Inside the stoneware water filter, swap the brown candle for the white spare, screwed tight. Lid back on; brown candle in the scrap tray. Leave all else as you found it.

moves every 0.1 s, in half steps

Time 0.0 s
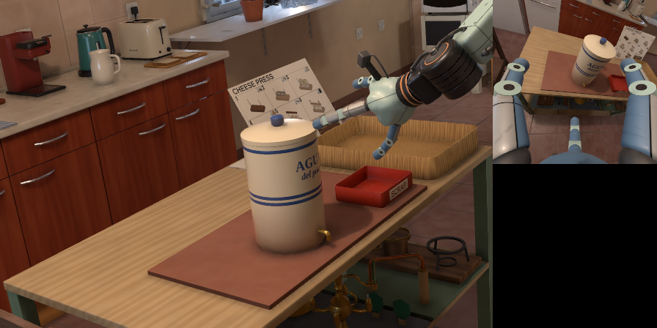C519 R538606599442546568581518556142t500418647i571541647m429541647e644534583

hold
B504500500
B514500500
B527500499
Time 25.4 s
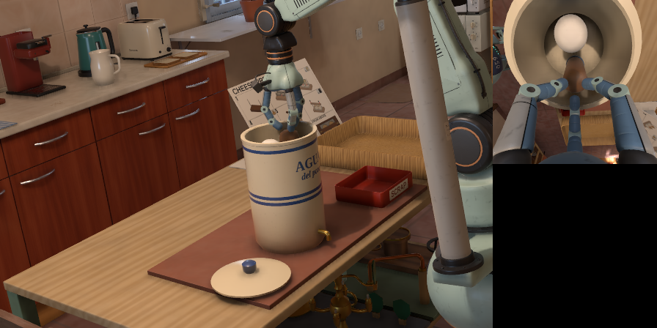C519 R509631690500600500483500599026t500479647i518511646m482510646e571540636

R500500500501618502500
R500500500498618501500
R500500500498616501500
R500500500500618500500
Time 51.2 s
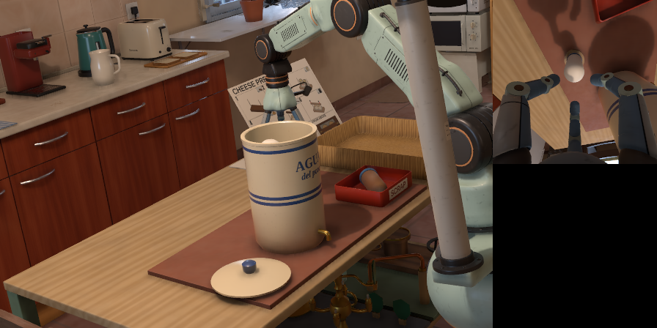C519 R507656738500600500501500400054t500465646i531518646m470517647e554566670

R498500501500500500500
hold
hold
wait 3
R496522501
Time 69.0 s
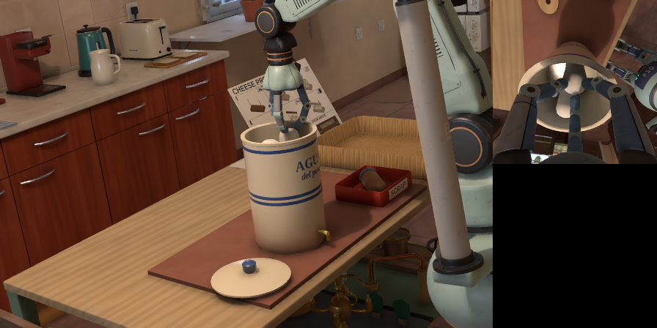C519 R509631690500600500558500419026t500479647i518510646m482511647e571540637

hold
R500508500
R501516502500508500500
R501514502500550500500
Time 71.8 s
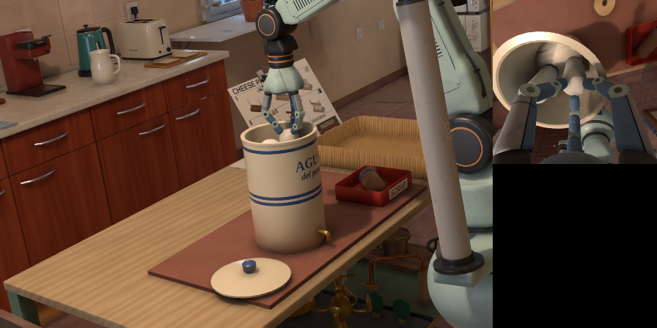C519 R510633690500600500600500496027t500478647i519512646m481510646e571540637

R498508501500612500500t500495500i504501500m494502502
R499496503500572500500i505501500m493503502
R499484503500520500500t500494500m494503501
R500482500502456499500t500498500i502501500m498502500
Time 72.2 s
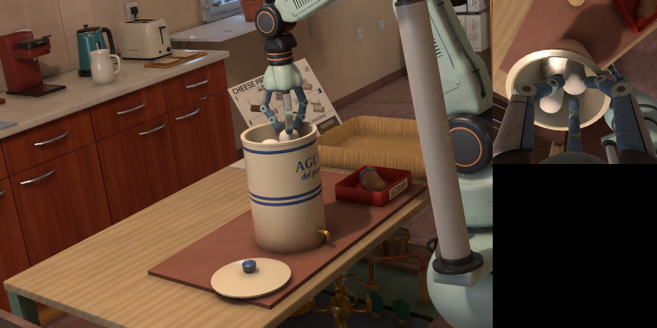C519 R509631690500600499592500461038t500473647i523512647m475513648e571540637

R501492497502406499500t500505500i496498500m505498499
R500500500500386500500t500507498i493496497m511495496
R498500501500382500500t500505500i496498500m506498499
R500500500500382500500t500506497i493496497m509496496
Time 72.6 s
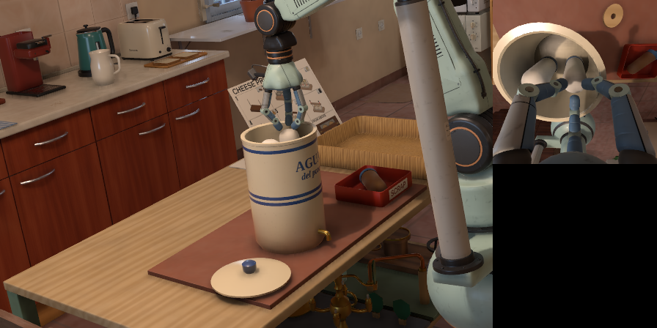C519 R509630690500600500594500533025t500479646i518510645m483510645e571540636

R500500500500382500500t500511495i486493493m514492493
R500500500500382500500t500502499i497499499m503498499
R500500500500382500500t500496502i505503503m494503503
R500502500500384500500t500493504i509505505
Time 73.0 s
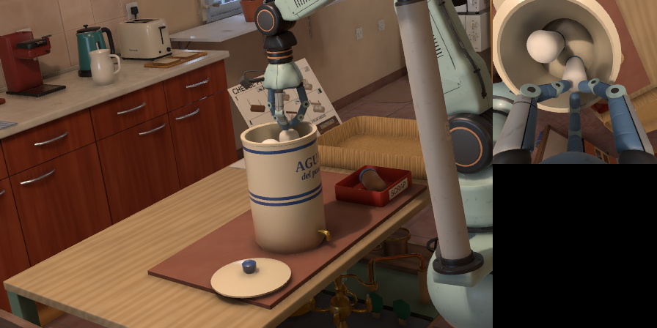C519 R509630690500600500533500594014t500483644i513507643m488507643e572540636

R501502502500382500500
R500500500500382500500
R500500500500384500500
R500500500500380500500
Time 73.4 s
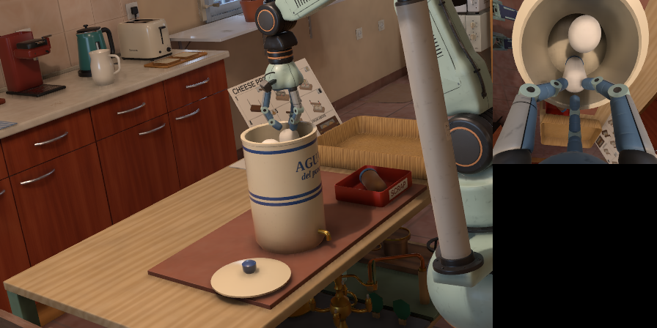C519 R509630690500600500439500579026t500479647i518510646m482510646e572540636

R500500500500382500500
R500500500500380500500
R500500500502380499500
R500500500502382499500
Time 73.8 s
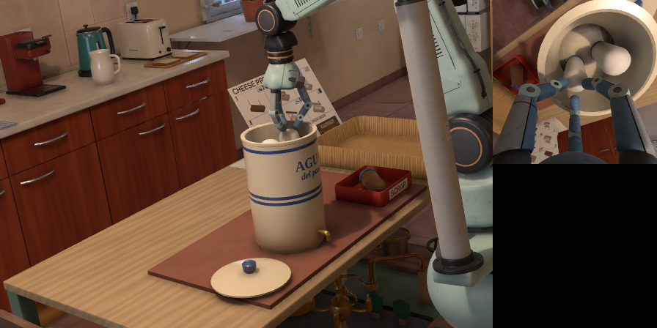C519 R509630690500600500400500502026t500479647i518511646m482510646e572540636

R500500500499382498500
R500500500499380498500
R500500500500382500500
R500500500501382502500
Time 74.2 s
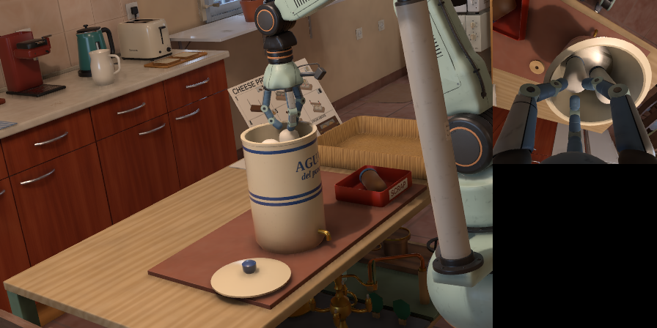C519 R509630690500600499436500423026t500479647i518511646m482510646e571540637

R500500500500382500500
R500500500502382499500
R500502500502380499500
R500504500500382500500
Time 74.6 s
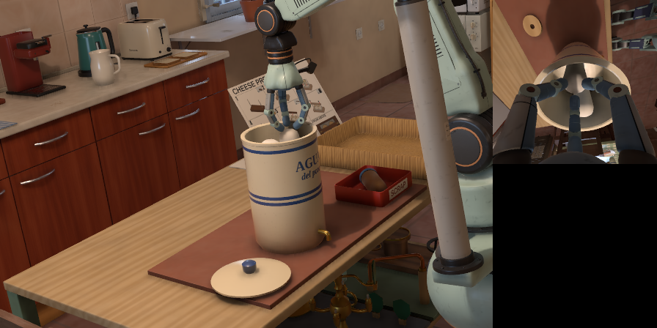C519 R509630690500600500509500400026t500479647i518511646m482510646e572540636

R500508500500392500500
R500506500500432500500
R500502500500476500500
hold
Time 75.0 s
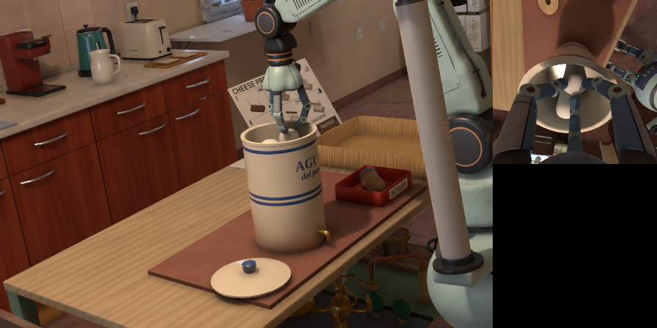C519 R509631690500600500558500419026t500479647i518511646m482510646e571540637

hold
R500508500
R500516500500508500500
R500514500500550500500
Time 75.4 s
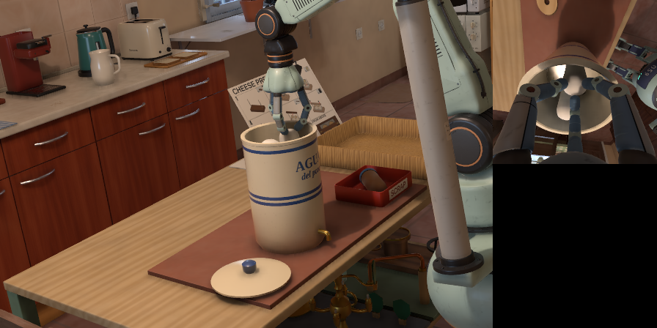C519 R509632690500600500553500415026t500479647i519510646m482511646e571540637

R500512500500594500500
R500510500500616500500
R501510502500620500500m499499502
R501510502500618500500i499502501
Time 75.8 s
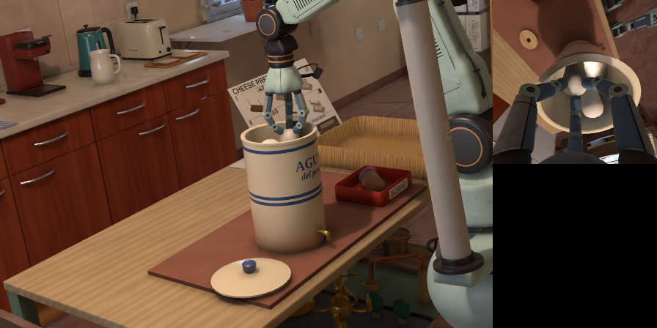C519 R509633690499600500482500402027t500479647i519510646m482512646e571540637

R500510500499620498500m498499502
R500510500499620498500
R501510502499622498500
R501510502499620498500i499499500m498498502
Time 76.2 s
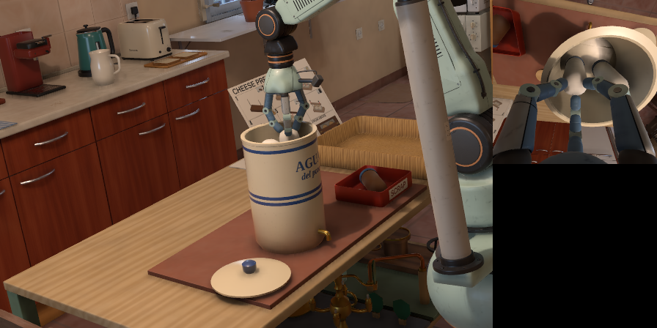C519 R509633690500600500407500463027t500479647i519512647m482512646e571540637

R501510502497622499500
R503510501497620499500i498499499m497498502
R502510499497620499500
R502510499497620499500
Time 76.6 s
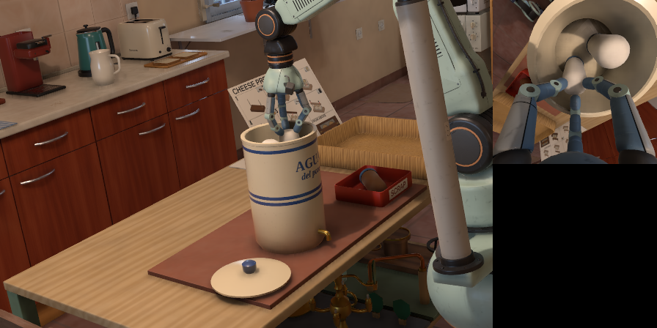C519 R509633690500600500412500548027t500478647i519511647m482511647e571540637

R502510499498620501500
R502510499498620501500i498499499m496498502
R500508500497620499500i497499499m498498500
R500508500499620498500
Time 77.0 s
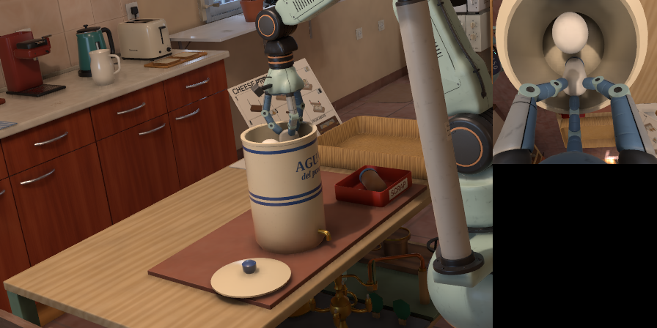C519 R509633690500600500483500599028t500479647i519511647m480510648e571540637

R500508500500620500500
R500508500500620500500m500499500
R500508500500620500500i497498499m500499499
R500508500500618500500m501499499
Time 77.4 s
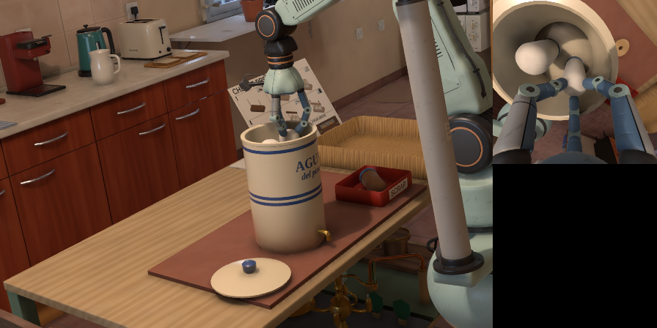C519 R509633690500600500566500575028t500479647i519511647m480510647e571540637

R500506500500620500500
R500506500500620500500m501499499
R500508500500622500500
R500506500500620500500i496498499m502499499
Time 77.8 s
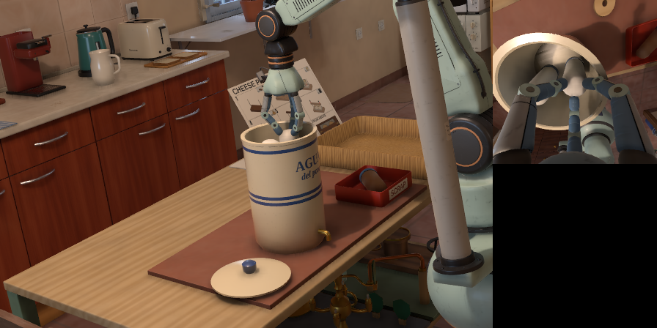C519 R509633690500600500600500496028t500479647i519511647m480511647e571540637

R500504500500610500500t500495500i501500499m498502499
R500492500500572500500t500494500i501501499
R500482500500520500500t500494500i502501499m497502500
R500484500500458500500t500498500i503502500
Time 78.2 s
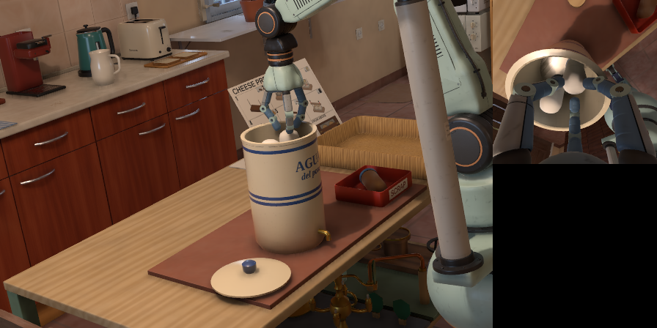C519 R509631690500600500592500461035t500473647i520512646m478513646e571540636

R500494500500412500500t500505500i499499501m503498501
R501500502499390498500t500505500i498499501m504498500
R501500502499386498500t500505500m504498500
R500500500500390500500t500505498i494497497m507496497
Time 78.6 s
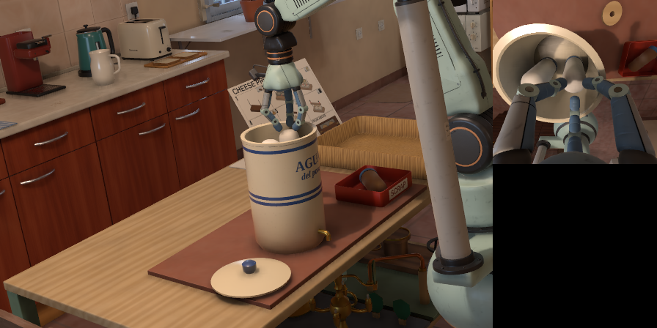C519 R509631690500600500592500539028t500478647i519511647m481511647e571540637

R500500500500388500500t500501500i499500500m501500500
R500500500500386500500
R500500500500386500500m498501501
R500500500500388500500
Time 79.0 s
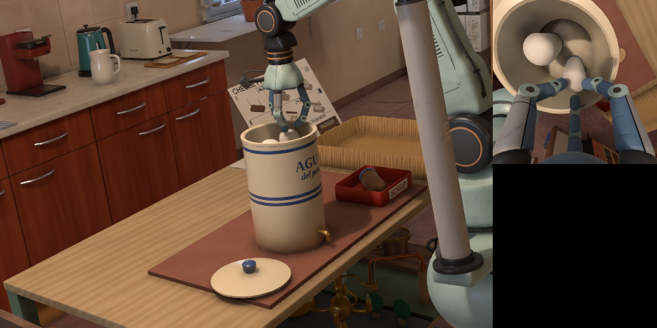C519 R509631690500600500541500591026t500479646i518511646m482511646e572540636

R500500500500388500500
R500500500500388500500
R500500500500390500500
R500500500500388500500
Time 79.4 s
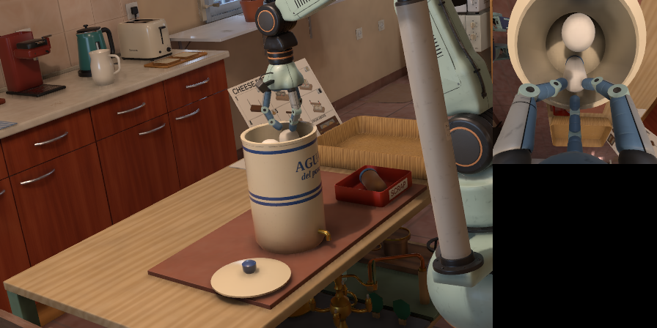C519 R509631690500600500449500586027t500478647i518511646m482510646e572540636

R500500500500388500500
R500500500500388500500
R500500500500386500500
R500500500502388499500
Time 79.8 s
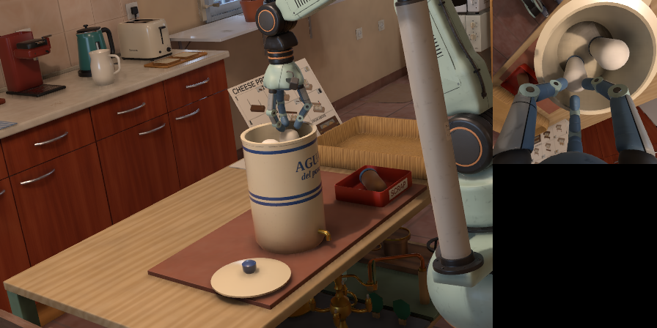C519 R510631690500600500402500519027t500478647i518511646m482510646e572540636

R500500500502390499500
R499500498499388498500
R500502500499386498500
R498506501500386500500
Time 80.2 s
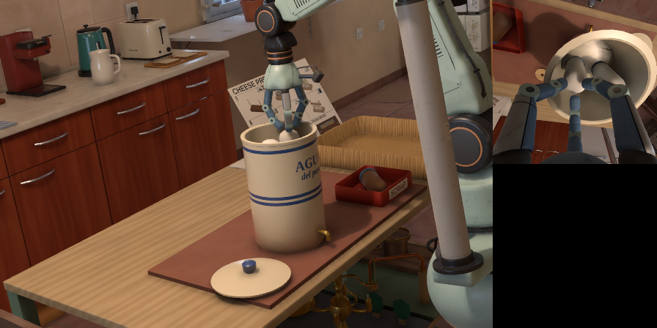C519 R509631690500600500421500439027t500478647i518511646m482510646e571540637

R500508500500396500500
R500506500500436500500
R500502500500476500500
hold
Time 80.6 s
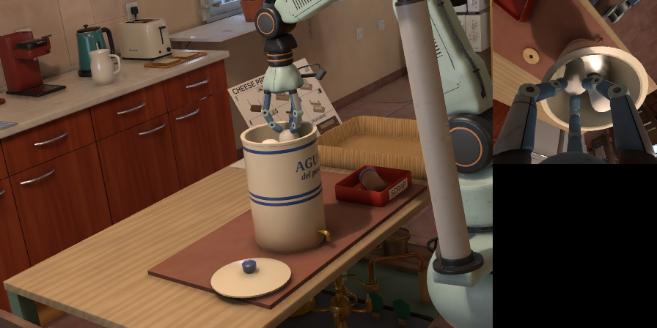C519 R509632690500600499451500413027t500478647i518511646m482510646e571540637

hold
R500508500
R500516500500508500500
R501514502500546500500
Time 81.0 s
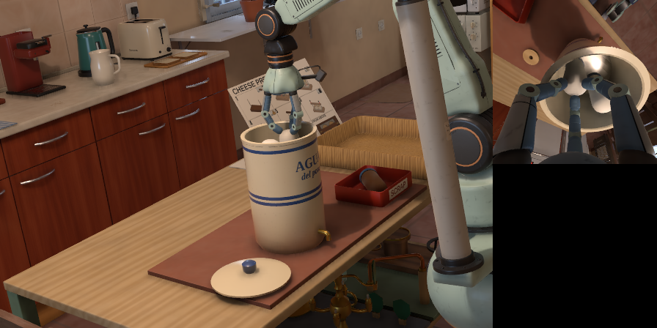C519 R509633690500600499445500416027t500478647i519510646m482511646e571540637

R501512502500584500500
R501510502500602500500m500499501
R501510502500606500500
R501510502500606500500
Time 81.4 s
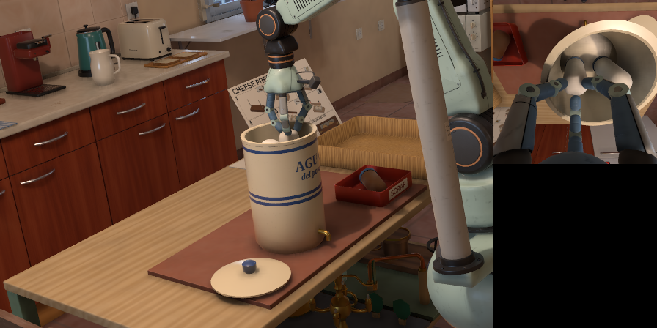C519 R510633690499600500403499476027t500478647i519510646m482511646e571540637

R501510502499608498500i499502501m499499501
R501510502499606498500
R501512502499606498500m498498501
R501512502499606498500i498502501
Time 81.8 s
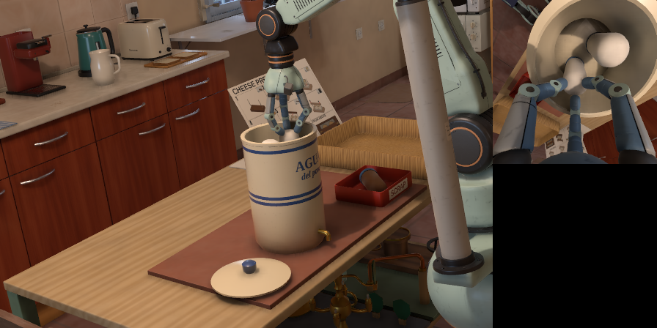C519 R509633690499600500415500552027t500478647i520510646m482511646e571540637

R501510502499608498500i498503501m498499501
R501510502499608498500
R501510502500608500500i497503501
R500508500500606500500t500501500i497501500
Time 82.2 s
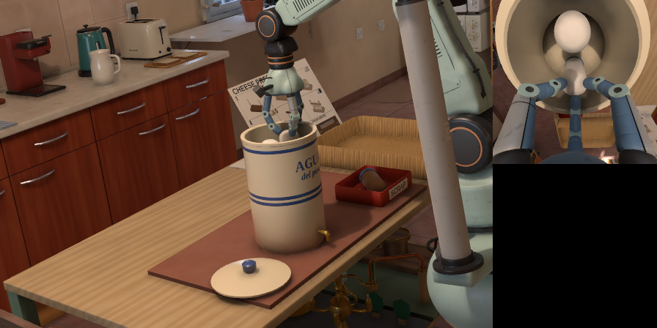C519 R509633690500600500478500598029t500477647i519512648m483512647e571540637

R500506500500600500500i497500500
R500508500498564501500m497497500
Ri497499499m498497500
Rt500502500
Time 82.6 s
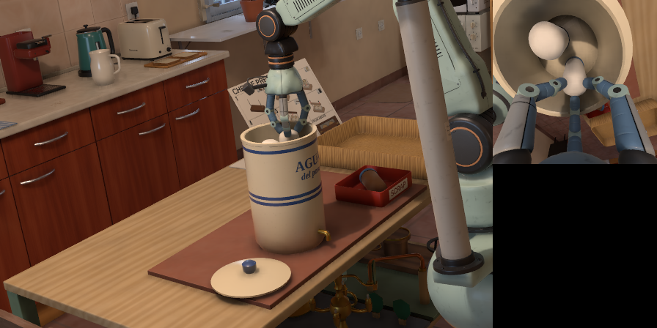C519 R509633690500600500515500599029t500477647i520512648m481511647e571540637

Rt500503500
Ri496500499
R501508502t500503499
R501520502t500503499m500498500
R501530502501504497500i496499498m501498499
R501530502499516498500t500504499
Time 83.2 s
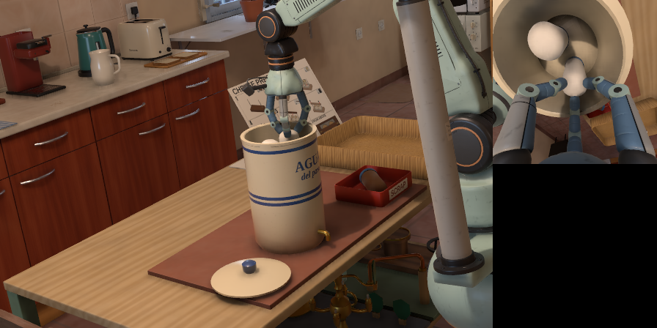C519 R509634690500600500517500599029t500478646i520512647m481511647e571540637

R501530502499530498500
R501528502500536500500t500502499
R501528502500538500500t500505499i492496498m506496498
R501528504497538499500t500505498i491495497m507494497
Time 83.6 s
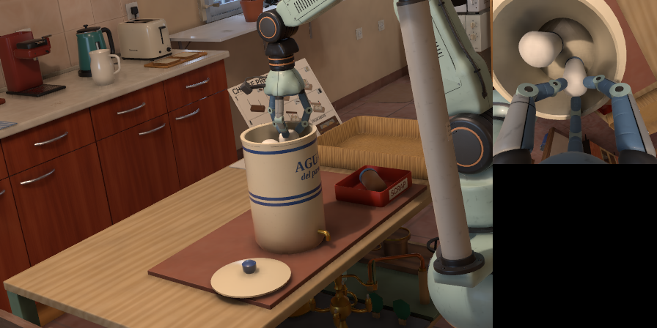C519 R510634690499600500542500591030t500478646i522511647m482513646e571540637

R500528504497538499500
R499528503499538498500
R499528503499540498500t500506499m505494498
R497526503499540498500
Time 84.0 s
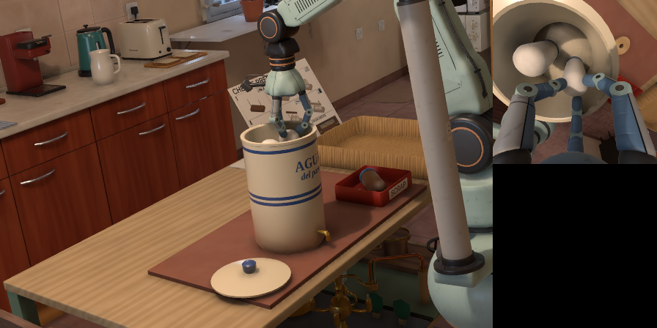C519 R510634690499600500564500577030t500478645i524508646m484514645e571540637

R497526503499538498500
R498526505499528496500
R498526505497520497500
R498526505497516499500
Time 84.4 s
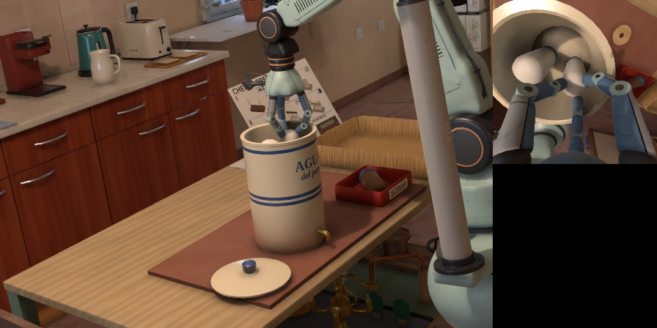C519 R510634690499600500577501564031t500478646i524507646m484516645e571540637

R500526504499514498500
R498526505499516498500
R498526505499516496500
R498526505499516496500
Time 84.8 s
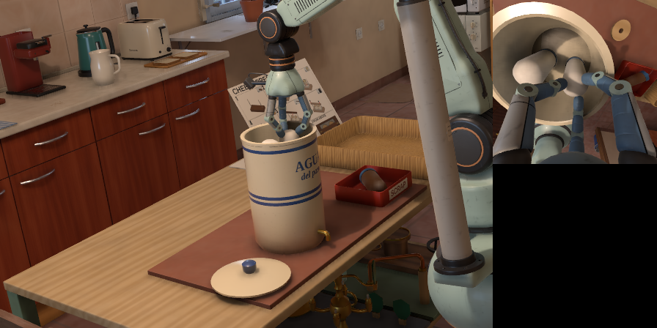C519 R510634690499600500581501558031t500478645i525506646m485516645e571540637

R498526505499516498500
R500526506499516498500
R500526504499516498500
R500526504499516498500
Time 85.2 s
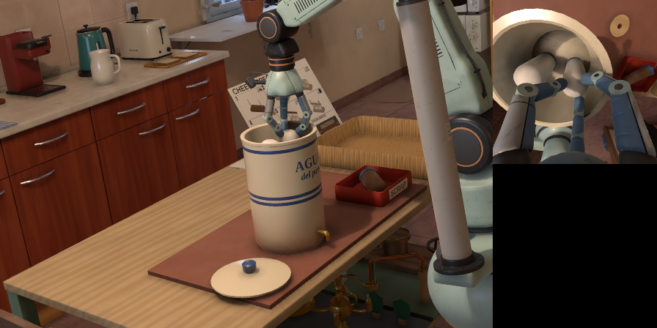C519 R509634690499600500587501549031t500478645i525504646m485518645e571540637

R500526504499516496500
R500526504499524496500
R500526504499532498500
R501526504499524498500
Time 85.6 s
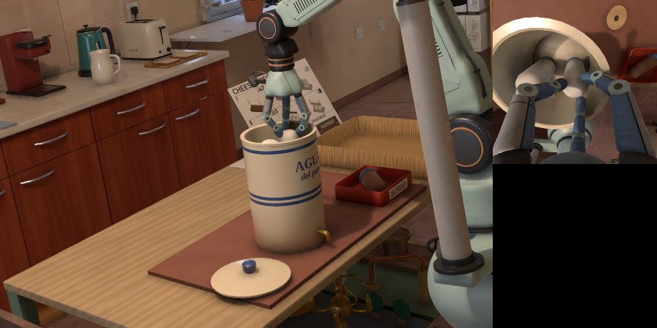C519 R509634690499600501594501535032t500478645i525503646m486520645e571540637

hold
hold
R502508506t500504499i492499498m504494498
R502492506499502496500t500501500i497501500m500497500
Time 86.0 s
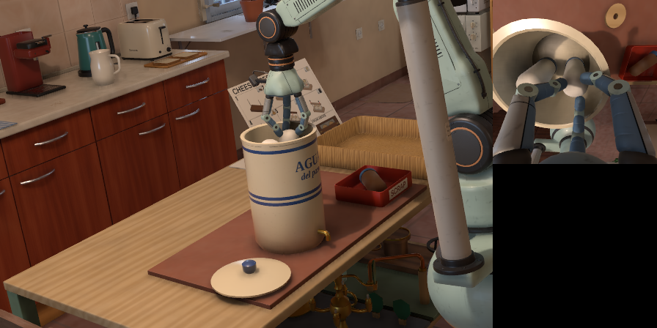C519 R509634690500600500594500534031t500478646i524503646m485518646e571540637

R501472504499500498500t500499500i502500500m500502500
R501454502t500497500i506501500m498504500
R501444497t500492501i508507501m491503501
R498444494500498500500t500492501i504510501m490499501
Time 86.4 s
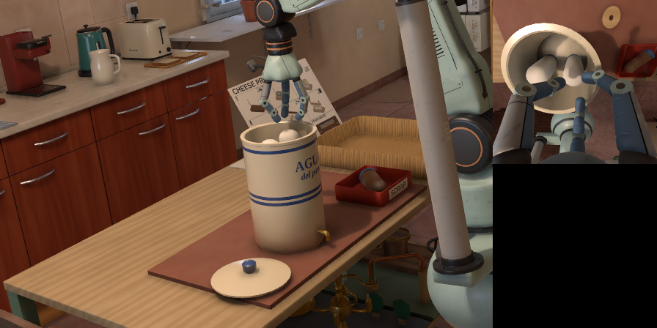C519 R510624690500600500594500534040t500474646i528506646m481521646e573539635

R492448486501490502500i501510501m491496501
R487456473501478502500m494496500
R478472455501466504500t500498500i499504500
R471486440502456506500m498499500
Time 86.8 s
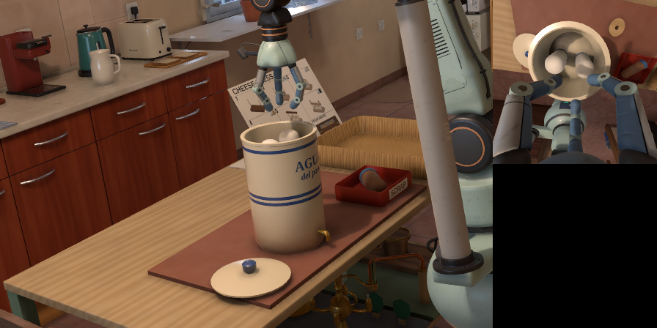C519 R507616684498600501587501549046t500469647i528514647m474517646e576537632

R470496432503450507500
R469498429503448507500
R466500427503448507500
R465502430503446507500
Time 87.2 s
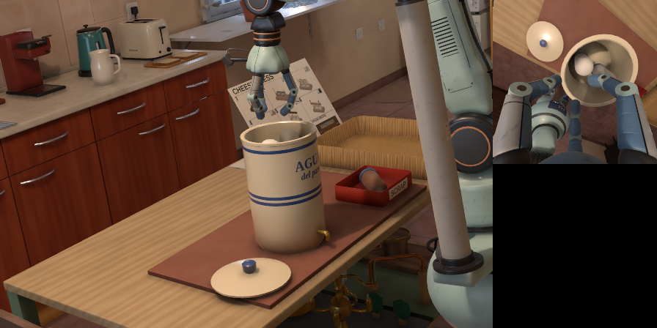C519 R500615669492600502562503578047t500468647i528515647m473516646e579536627

R467502431503446507500
R467502429504446509500
R469504429504448509500
R470510432504448509500
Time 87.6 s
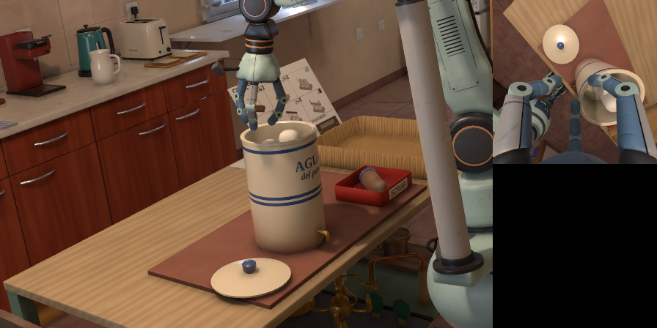C519 R492616651485599500521503598047t500468647i528515647m473516646e581535624

R469522435505448509500
R469540437505448509500
R473566446505450509500
R479588457506454511500
